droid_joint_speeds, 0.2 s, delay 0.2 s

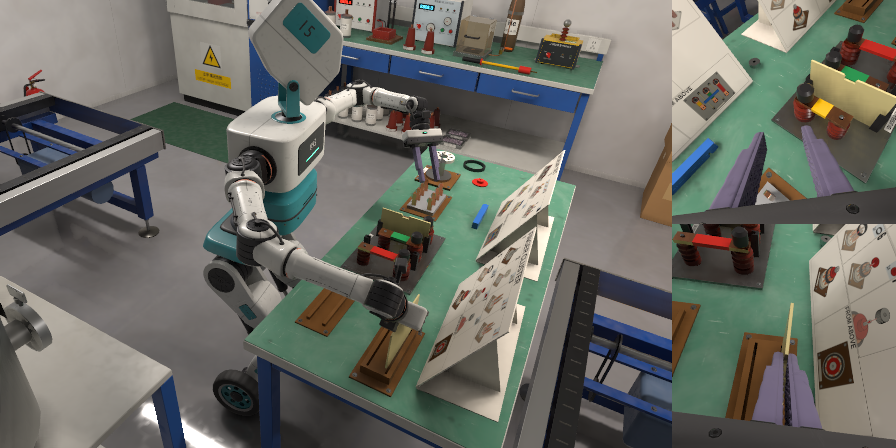R joints 96 60 -99 53 -44 87 -89, 546 -391 109, 12 65 -75, 98 -18 0, 4. L joints 80 81 -71 115 -70 58 -25, 478 247 153, 39 -57 -72, -82 -57 0, 43. Torso joints 272. Base. Camera 627 -1262 938, -25 79 -56, 94 33 6

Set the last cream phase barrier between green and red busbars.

[0.42, 0.44, 0.04, 1.17, -0.42, -0.60, 1.41, 1.00, 0.00, 0.00, 0.00, 0.00, 0.00, 0.00, 0.00, 0.66, 0.001, 0.000, 0.000, 0.00]
